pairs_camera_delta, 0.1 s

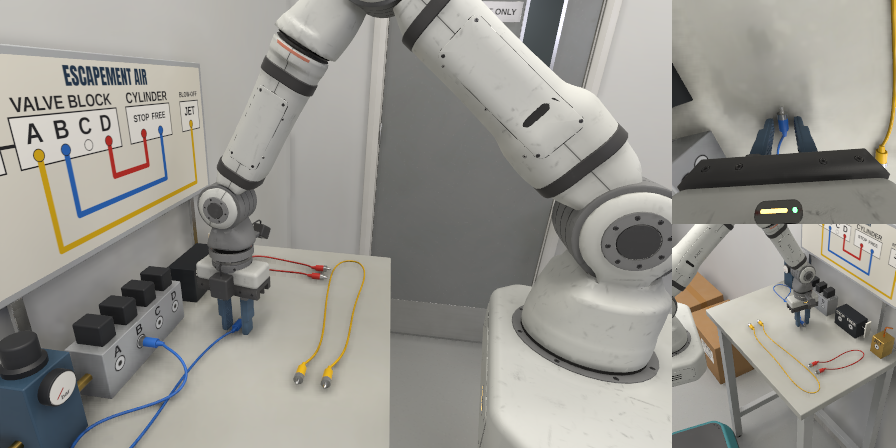R -173 174 665, -3 93 37, 95 14 -27, 28. Base. Camera 418, 4 -93 -36

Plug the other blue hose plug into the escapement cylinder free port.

position x=+1 y=+0 z=+0 rotation rx=+0.1 ry=+0.0 rz=+0.0 grip=-26 | base forward=+0 left=+0 turn_left=+0.0
